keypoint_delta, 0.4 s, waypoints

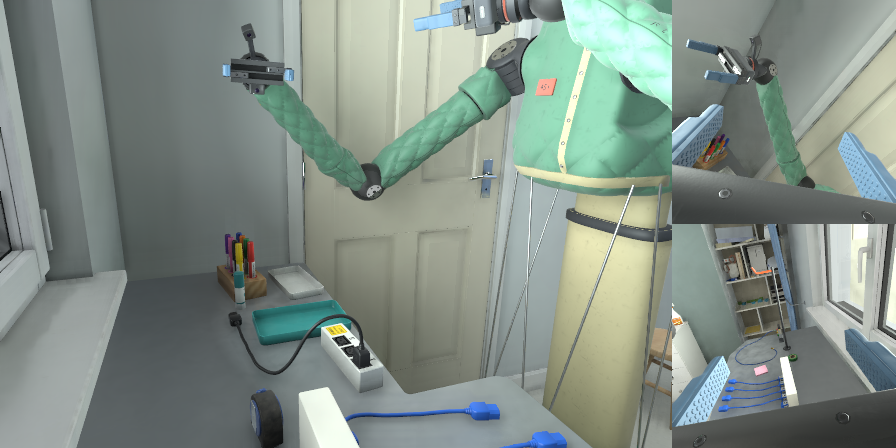R -149 -56 914, 21 7 -98, -98 -6 -21, 110. L 182 -156 893, -80 7 59, 53 -36 77, 110. Camera 503, 0 26 96, 100 0 0

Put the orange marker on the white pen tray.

R507541486401502472532515519 L500500500500499500500499500
